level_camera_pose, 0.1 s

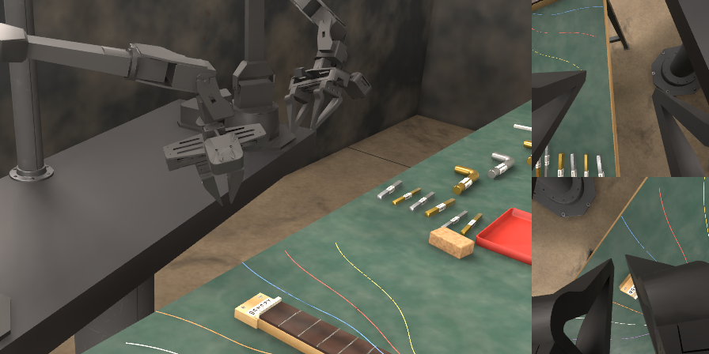R -34 499 1034, 20 98 10, 95 -22 24, 13. L 101 479 1325, -23 80 -56, -50 40 77, 66. Camera 1490, 2 41 91, 100 -6 0
R491625509520598510595478524013 L525620581477580444450540577066

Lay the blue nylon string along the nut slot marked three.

R497632510515599505592484536013
